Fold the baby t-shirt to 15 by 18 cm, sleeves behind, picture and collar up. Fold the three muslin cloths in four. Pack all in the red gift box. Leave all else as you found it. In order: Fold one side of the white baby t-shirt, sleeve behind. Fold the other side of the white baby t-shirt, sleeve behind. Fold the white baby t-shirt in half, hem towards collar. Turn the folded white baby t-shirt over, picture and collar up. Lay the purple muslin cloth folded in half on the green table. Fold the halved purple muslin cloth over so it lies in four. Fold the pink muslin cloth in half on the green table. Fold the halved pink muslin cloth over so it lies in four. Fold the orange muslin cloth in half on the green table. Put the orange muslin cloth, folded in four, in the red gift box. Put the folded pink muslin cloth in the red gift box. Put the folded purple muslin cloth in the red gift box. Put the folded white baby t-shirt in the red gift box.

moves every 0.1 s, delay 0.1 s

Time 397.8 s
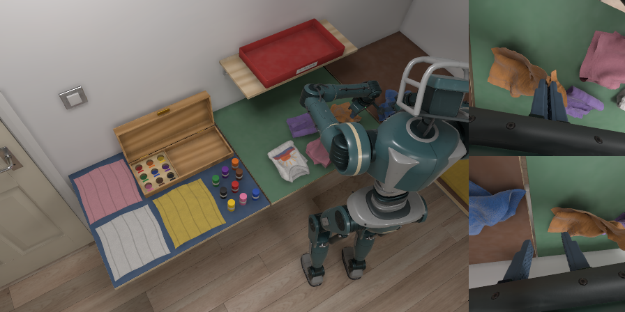C557 R687857555461582543426500432044e771799490 L644854539491599512420500440002e580786507

R502492501507505506500 L502473505499498499500
R500491500507504506500 L501473505498497499500
R499491500507504506500 L499473506498497499500
R498491499507503506500 L498473507499498499500
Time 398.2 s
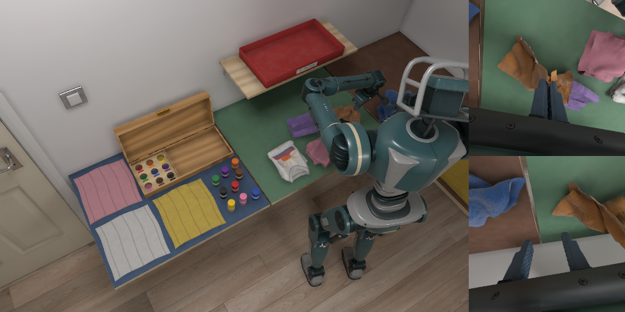C557 R688853555458573554422500438044e774798485 L645842541492599510422500437002e580780508

R498491498508503506500 L497474507499498499500
R497491498508503506500 L497473508499497499500
R496491497508503506500 L497473508498497499500
R496491497508502506500 L496474508499498499500e500483501
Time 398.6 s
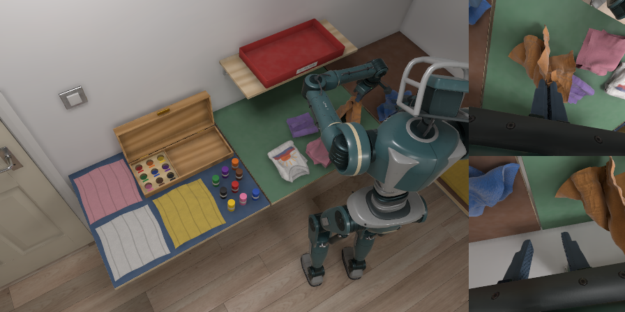C557 R688850555455562564419500442044e776799481 L644830544493599508425500434002e580775509

R495491497508501506500e501505491 L496474507499498499500e499484500
R494491497508501506500e500506491 L495473507499497499500
R491491495509501506500 L494473507499497499500
R489492493509501506500 L493474506499498499500
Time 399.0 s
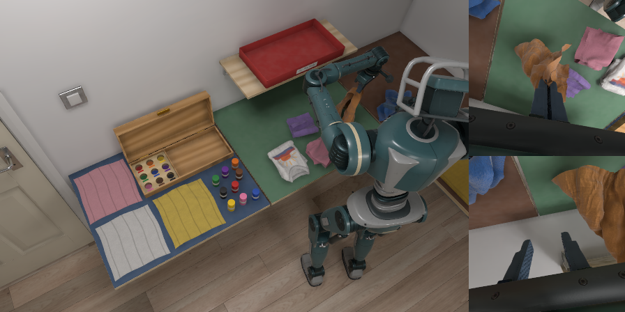C557 R686846554452550572417500444044e776802477 L643819547494600506427500431002e580769509

R486491492509501507500 L492473506499498499500
R485491491509500507500 L492473506499498499500
R485491491509500506500 L492474505499498499500
R484491490509500506500 L492475504
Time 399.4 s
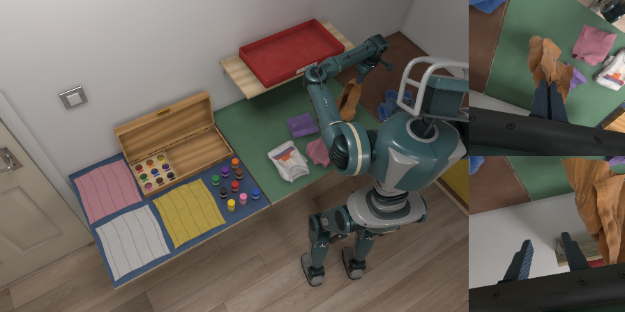C557 R680842550448535578416500445044e774810471 L639807550496600504429500429002e579764508

R482491490508500506500 L493475504499499500500
R480491489508499506500 L493475504499499500500e501484498
R478491488508498505500 L493476504500499499500e499481497
R477491488507497505500 L492477503500499499500e497478495
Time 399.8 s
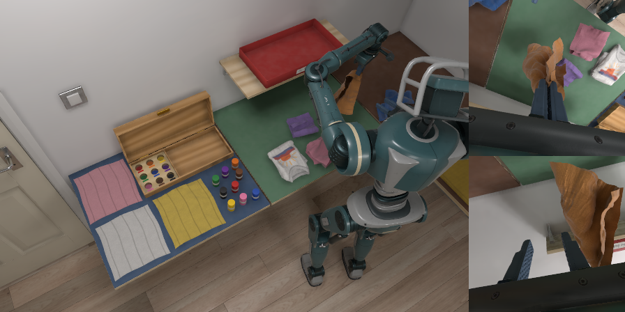C557 R672838546446521581417500445044e767821463 L636796552497600503430500428002e579758508

R480492490505497504500 L494482502
R486495493504498502500e491509497 L496487502499499500500
R492498496502499501500
L500498500500500500500
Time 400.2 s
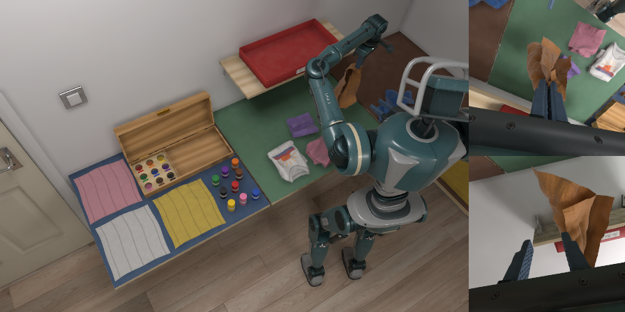C557 R664835542442511581419501442044e761827459 L634788553497600502431500427002e578752506

hold
hold
hold
hold
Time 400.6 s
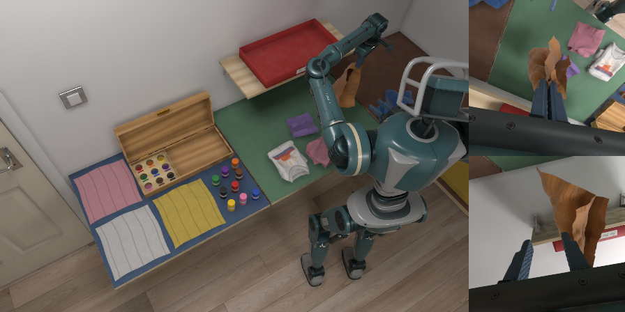C557 R663835541442510581419500441044e761828460 L634788553497600502431500427002e578752506

R501500500
R501501500
hold
hold
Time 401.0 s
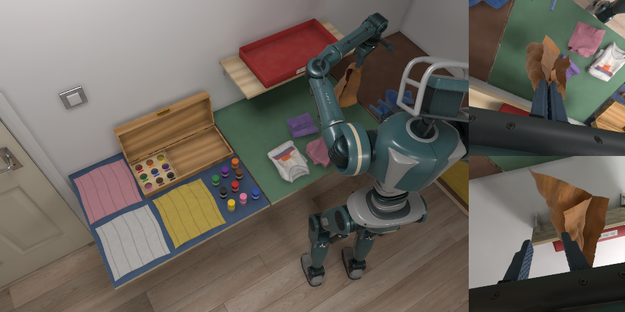C557 R663835542442510581419500441044e761828459 L634788553497600502431500427002e578752506

hold
R500500500
hold
hold
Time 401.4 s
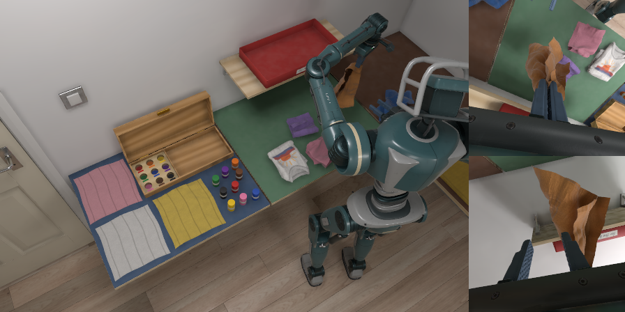C557 R663835542442510581419500441044e761828459 L634788553497600502431500427002e578752506

hold
hold
hold
hold
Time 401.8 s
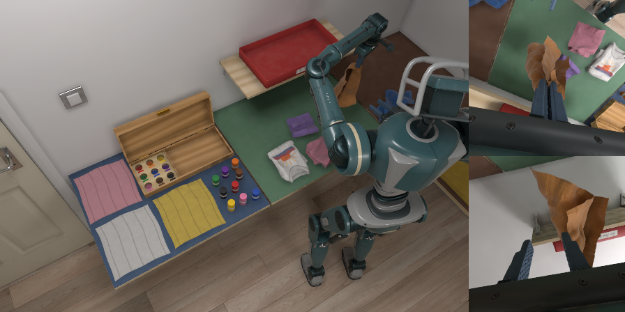C557 R663835542442511581419500441044e761828459 L634788553497600502431500427002e578752506

hold
hold
hold
hold
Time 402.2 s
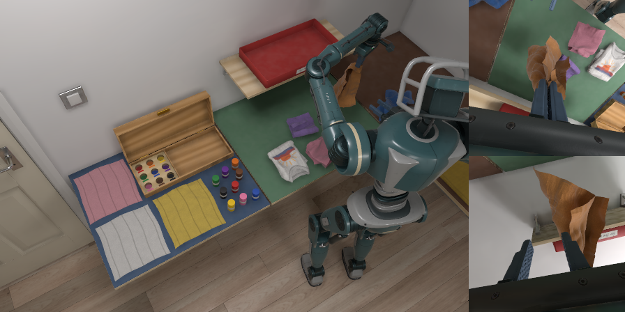C557 R663835542442510581419500441044e761828459 L634788553497600502431500427002e578752506

hold
hold
hold
hold
